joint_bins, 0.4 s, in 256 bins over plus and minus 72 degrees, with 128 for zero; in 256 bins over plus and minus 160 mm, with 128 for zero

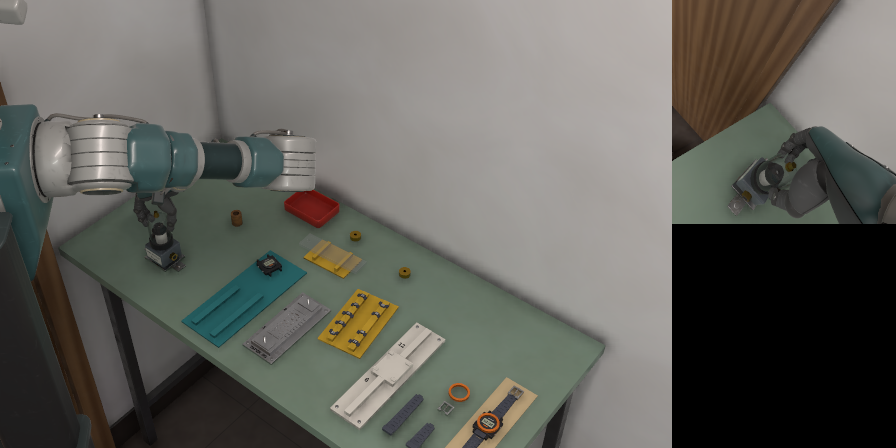R joints 44 57 -81 97 78 -29 -28, 454 -154 905, 0 0 -100, 50 87 0, 39, tips 14 20 124, 24 75 125, 6 73 125, -10 43 56, -22 41 51. Torso joints 895. Base. Camera -1029 -466 2241, 73 -3 -68, -6 -100 -2

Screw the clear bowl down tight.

86 119 174 143 50 103 217 64 128 128 128 128 128 128 128 128 128 128 128 128 128 128 128 129 128 128 128
